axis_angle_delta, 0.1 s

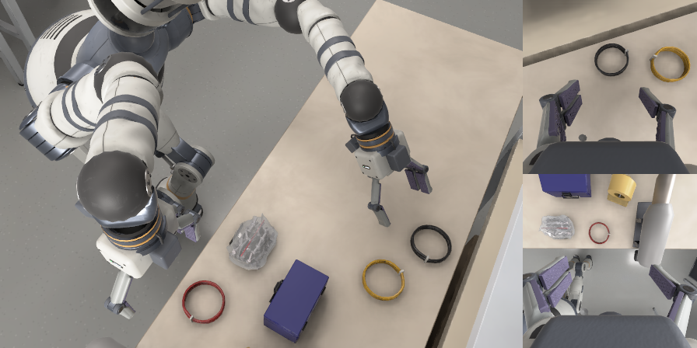R 436 -369 984, 0 0 -100, 0 -100 0, 120. L 690 8 813, 59 -13 -80, -30 -95 -6, 94. Camera 671 -500 1616, -26 46 -85, 86 50 1

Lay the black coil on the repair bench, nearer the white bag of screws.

right position: 0.0 0.0 0.0
left position: 1.9 -0.9 1.7; rotation: -0.26 -0.97 0.05 4.6
